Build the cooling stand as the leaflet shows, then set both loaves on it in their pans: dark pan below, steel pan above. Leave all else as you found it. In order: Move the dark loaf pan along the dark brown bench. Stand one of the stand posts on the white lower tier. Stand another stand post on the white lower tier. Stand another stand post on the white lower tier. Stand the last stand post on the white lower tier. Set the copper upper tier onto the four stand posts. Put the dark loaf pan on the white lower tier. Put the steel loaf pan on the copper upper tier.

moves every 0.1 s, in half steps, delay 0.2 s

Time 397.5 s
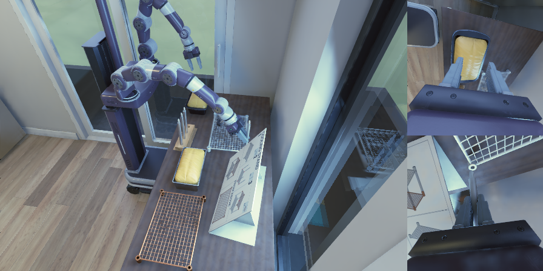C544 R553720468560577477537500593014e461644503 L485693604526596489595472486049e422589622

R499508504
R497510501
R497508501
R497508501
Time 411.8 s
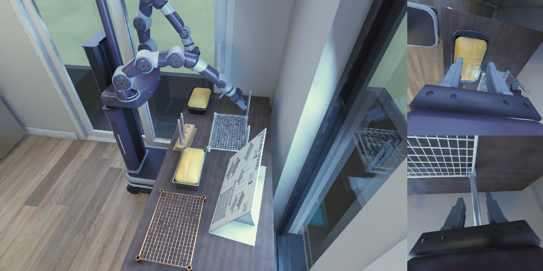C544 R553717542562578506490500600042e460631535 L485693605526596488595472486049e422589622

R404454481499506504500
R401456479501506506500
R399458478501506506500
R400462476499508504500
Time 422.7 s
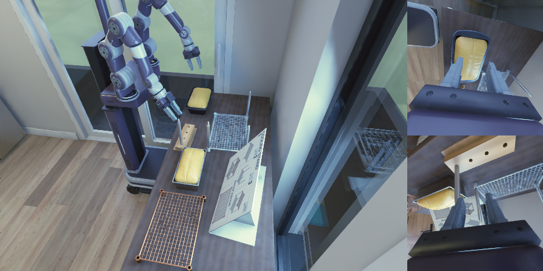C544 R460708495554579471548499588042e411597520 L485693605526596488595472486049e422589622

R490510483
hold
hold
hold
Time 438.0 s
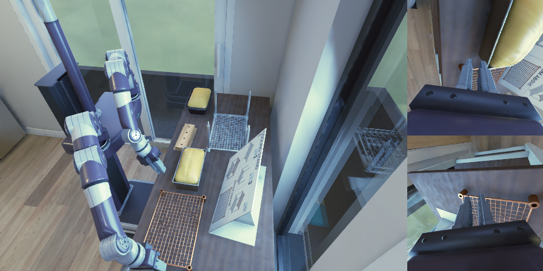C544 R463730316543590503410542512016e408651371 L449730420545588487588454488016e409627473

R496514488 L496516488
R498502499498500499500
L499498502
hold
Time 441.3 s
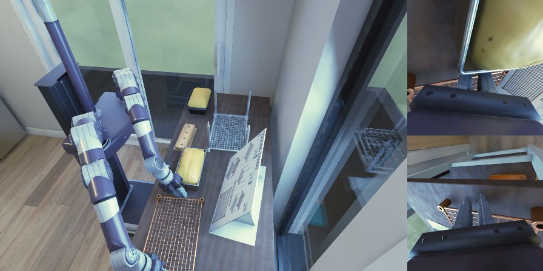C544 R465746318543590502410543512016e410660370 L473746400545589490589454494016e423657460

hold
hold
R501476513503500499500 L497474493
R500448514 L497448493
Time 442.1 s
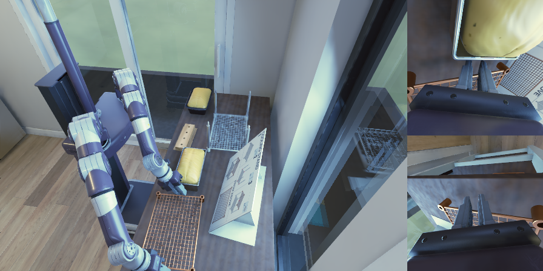C544 R465735319544590501411543512017e410648373 L474736401546588490588454494016e422646462

R504398534 L504390515
R509402544 L506394526
R515412561 L511404544
R519422578 L516418562
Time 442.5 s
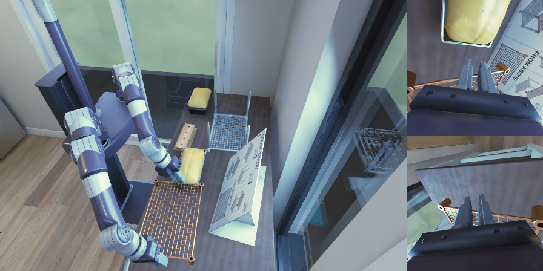C544 R466714322544590500411543513017e408632379 L474715404546588490588454494016e421630468

R524438593 L521434577
R526450600 L525446584498502499500
R529460604504500501500 L527456588
R529468607 L526466590
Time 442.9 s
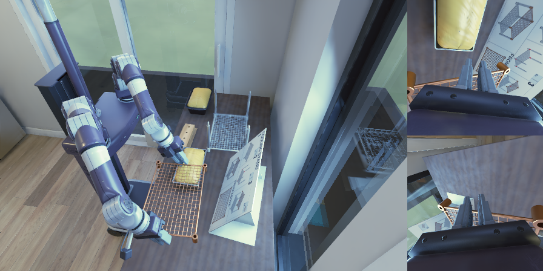C544 R470700337544590500411543513017e408619391 L479700419546588490588454494016e421615481

R530476609 L527472593
R530480609 L528476594
R530482609 L528480594
R530482609 L528480594
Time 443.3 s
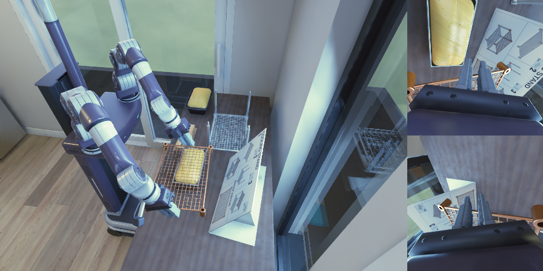C544 R476694357544590500411543513017e408610404 L485694439546588489588454493016e422606494

R530484609 L527480596
R530484609 L529482597
R530484609 L529484597
R530484609 L529484597
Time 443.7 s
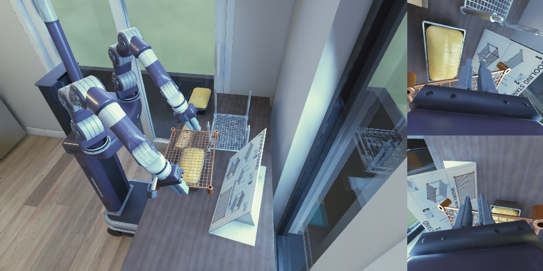C544 R483691378544590500411543513017e407606415 L492691460545588489588454493016e422600506

R531484608503500502500 L530482598
R534484607 L531482596
R534486607503500499500 L533484597501502498500
R535486606 L534484596
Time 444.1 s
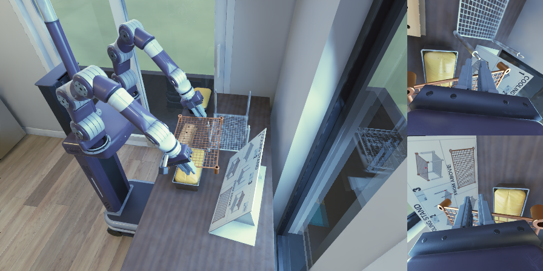C544 R489688399543590500410542513017e408603424 L499688480545588489588454494016e422597515

R539484603 L535484594
R541484603503500499500 L538486593
R543486601 L541486593
R545486601 L545486591
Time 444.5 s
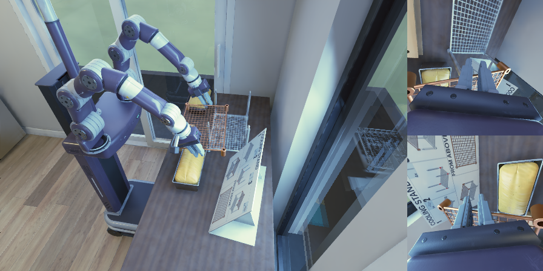C544 R497686419543590501411543513017e412602431 L507686501546588489588454493016e424596523

R549488599 L548488590
R553488596501502498500 L552488588500502500500
R555488593 L555490583
R559490591 L556492581
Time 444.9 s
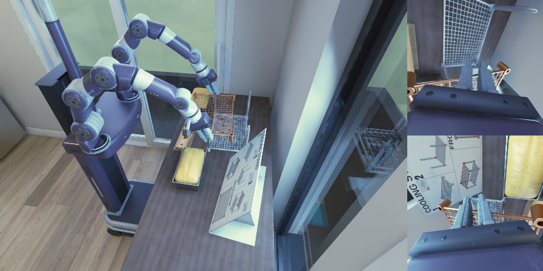C544 R507684439543590500410542514017e419605438 L517684520545588488588454493016e431599530

R563490589 L558492578
R564492587 L559492576
R561496585504500498500 L559496574
R555504579 L553506567
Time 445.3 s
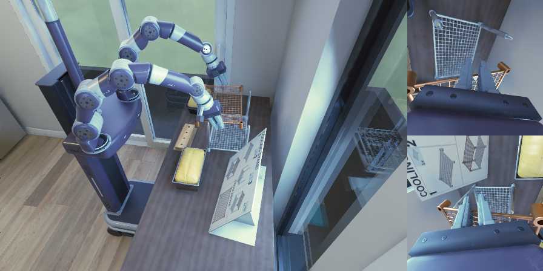C544 R520683457542591500410542514017e430613447 L530682538545589488589454492016e441606537

R538518555 L534520542
R517530528 L515530517499502497500
R502520511 L501520498
L496504492
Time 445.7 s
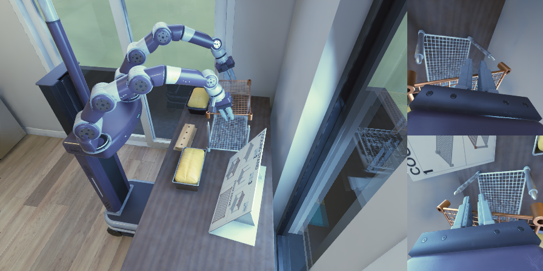C544 R530686470542591500410542514017e439623452 L540686551545589488589454492016e449613543

hold
L494498494
hold
hold
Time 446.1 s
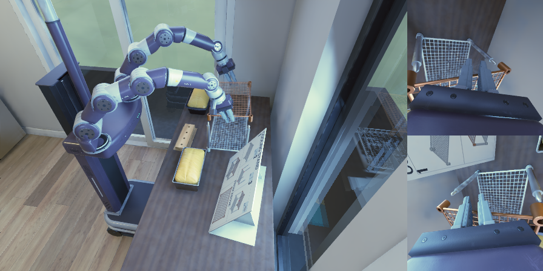C544 R530688470543590500411542514017e439623452 L540688551546588488588453492016e449614543

hold
hold
R497496501503502499500 L498496489499502502500
R494498498502504501500 L500500486501504503500
R491500496501504503500 L500502483501506503500
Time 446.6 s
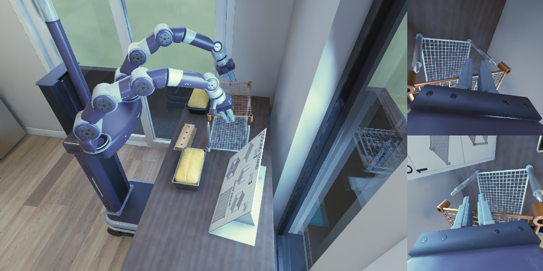C544 R530688470543590500411542515017e439623452 L540688551546588488588453492016e450614543

R491500496502504504500 L500504483499506504500
R492502497 L498504484
R494504498502502501500 L498506484499504502500
R494506498502502501500 L497508486499504502500
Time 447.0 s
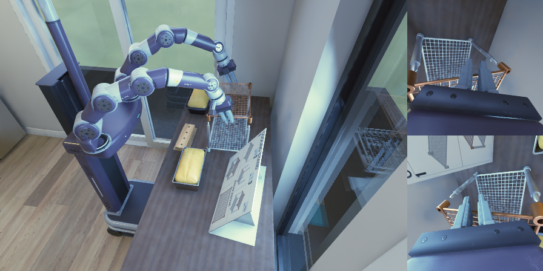C544 R529689469540591499410540517017e439623452 L541689549543590488589456490016e451616543

R494506501 L495508489499504502500
R498508503 L496508492
R498506503 L496510492
R498508503 L496510492
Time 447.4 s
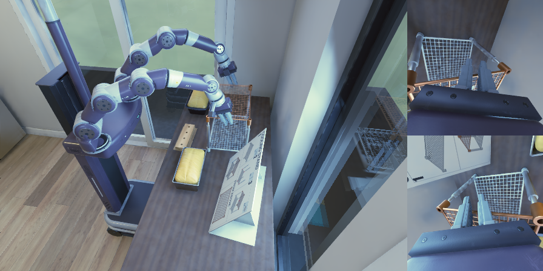C544 R528692468539592499410539518017e439624452 L542691548542590487589457488016e452617543

R498506503 L494510491
R498508503 L494508491
R498506503 L496508492
R499508504 L496508492
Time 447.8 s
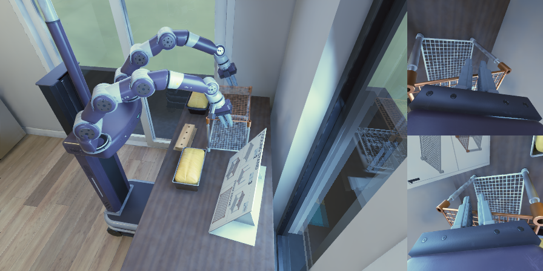C544 R528694468539592499410539518017e439625452 L542694548542590487589457488016e453618543

R499506504 L496508492
R499506504 L496510492
R499506504 L496510492
R498506503 L494510491
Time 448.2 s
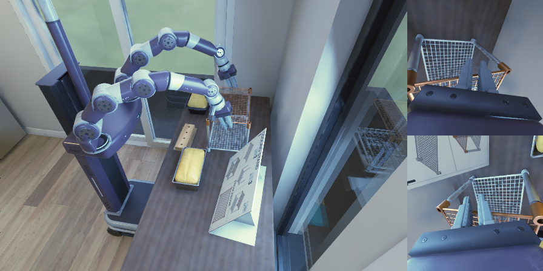C544 R528697468539592499410539518017e440626452 L542696548542590487589457488016e453619543

R498506503 L494508491
L494506491
R498502503
hold
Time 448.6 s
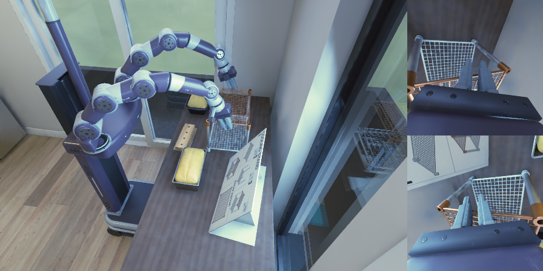C544 R528698468540592499410539518016e440626452 L542698548542590487589456488016e454619543

R500498500 L498498496
hold
L496498495500500500500
R497498501
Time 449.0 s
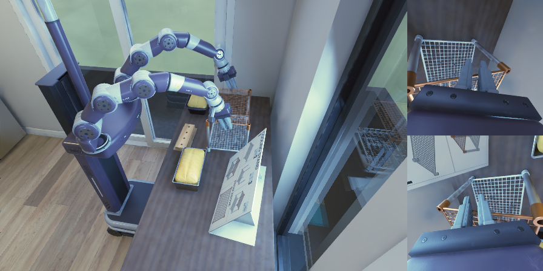C544 R528698468540592499410539518016e440626452 L542698548542590487589456488016e454620543

hold
L496498495
hold
R499498504 L495498489499502502500
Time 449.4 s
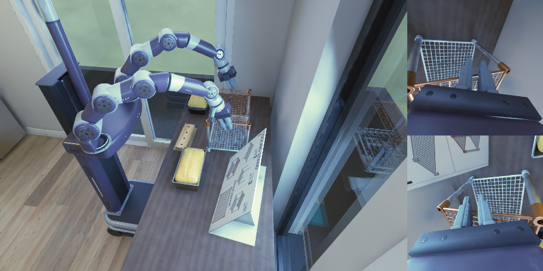C544 R528698468540592499410539518016e440626452 L542698548542590488589456489016e454619543

R499498509 L493498488
R502498523 L496498499
R505498539 L499498516
R508498556 L501498530
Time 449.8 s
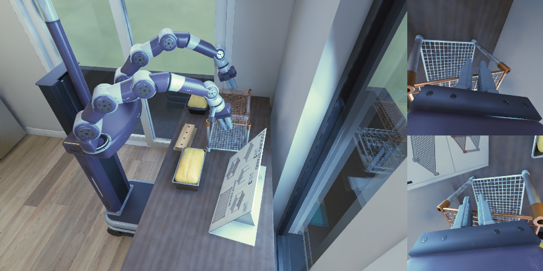C544 R528698469539592499410539518016e440627453 L542698549542590488589456489016e454619543

R508498566 L504498541
R509498569 L504498544
R508498563 L503498538
R506498545 L500498522
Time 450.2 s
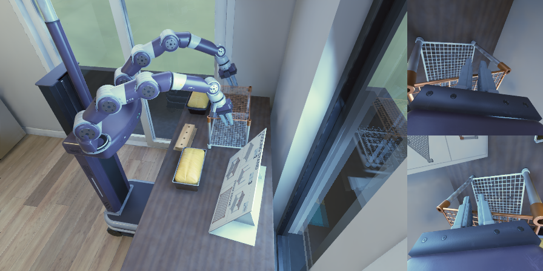C544 R530698479539592498409539518016e442631458 L544698559542590488589457489016e455623548

R502498526
hold
hold
R496498495 L498498503
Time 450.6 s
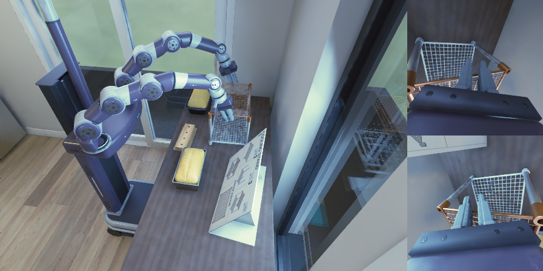C544 R531698483539592498410539518016e443634460 L544698563542590488589457489016e456625550

R492494480 L501496520
R487478469 L499478530
R484456470501500498503 L492456526498500499503
R479434474499494497500 L485434512499494497500
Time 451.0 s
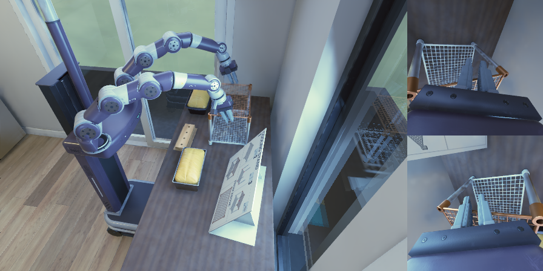C544 R530697480540592500410539518016e442630458 L545696567542590487589457488016e457626553

R478424475498488496512 L480424494502488494510
R479436471496478492500 L481434478504478491500
R482454466495472487508 L484454467505470486509
R482466466493470481500 L484466463504468483500
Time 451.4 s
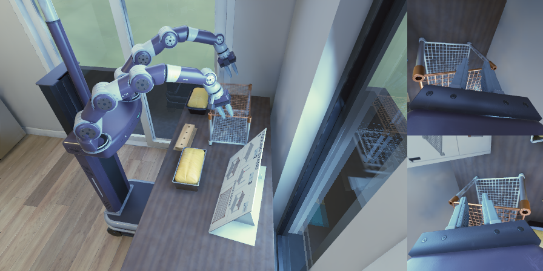C544 R526683475543590502410543509030e435619454 L542683567546588491588453496029e450617550

R478468468496472478504 L479468464506470480504
R472472477498476474500 L471472468507478476500
R470476484500482471500 L467476470506484473500
R478486490499492480500 L475486480505492482500
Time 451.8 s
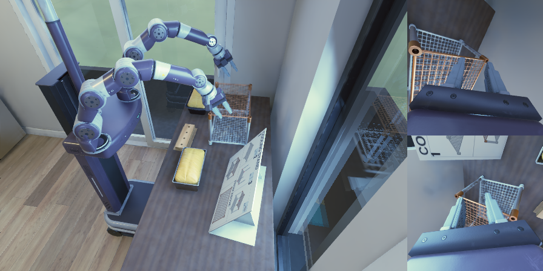C544 R522677469556582510418557490042e425609448 L538677560560580506579440512042e440605542

R489494495500498493500 L488494492502498494500
hold
hold
hold
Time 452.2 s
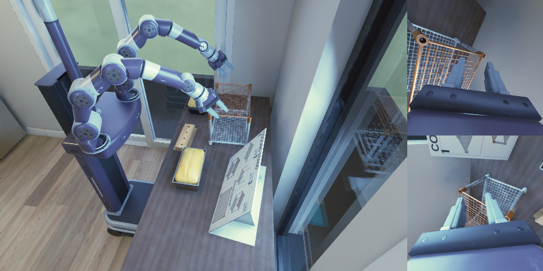C544 R520676468563577512424564487042e420606446 L535675558565575510574434513042e435602539

hold
hold
hold
hold
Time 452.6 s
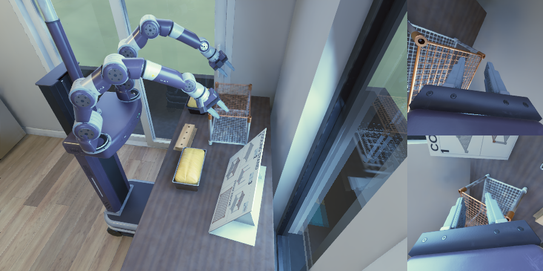C544 R519675468563577512424564487042e419606446 L535675558565575510574434513042e435602539

R496498499499500497503 L495498497501500496503
R482494498502496482500 L481492489504498483500
R466490496506494470500 L465486481506498473500
R457488495506496466500 L456486473505500467500
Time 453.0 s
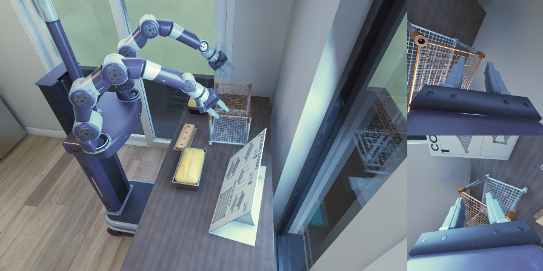C544 R519675468566574513427567486045e417605446 L534675558569572511571430513045e433601539

R458490501506498466500e458484494 L456490480506500466500
R469496503507500471500e474488499 L462498499507500471500
R477500502505502479500 L473504494503504481500
R482502502503504481500 L482502480501508484500
